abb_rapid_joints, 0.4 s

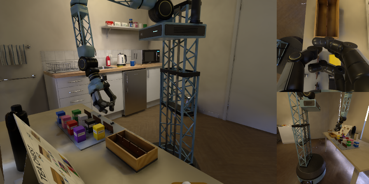R joints 3 70 14 113 59 23 -74, 493 236 178, -25 52 -81, 94 33 -8, 13, tips 0 -13 176, 30 -15 154, 0 23 178, -30 -23 134. Torso joints 823. Base. Camera 648 1061 481, -35 -90 -25, -93 37 -2
MoveAbsJ [3.0,70.1,13.9,112.9,59.4,23.0,-74.4], vmax, fine, tool0;
g_MoveTo 12.8;
Set_thumb [0.0,-13.1,176.3];
Set_index [30.3,-14.8,154.0];
Set_middle [0.0,23.0,177.6];
Set_ring [-30.3,-23.2,134.4];
Set_torso [822.8];
Set_base [0.0,0.0,0.0];

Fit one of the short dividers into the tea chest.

MoveAbsJ [11.1,70.6,15.9,111.4,43.5,22.8,-65.9], vmax, fine, tool0;
g_MoveTo 12.4;
Set_thumb [0.0,-13.2,176.1];
Set_index [30.3,-14.7,154.4];
Set_middle [0.0,23.5,176.8];
Set_ring [-30.3,-23.0,135.0];
Set_base [0.2,0.0,0.0];
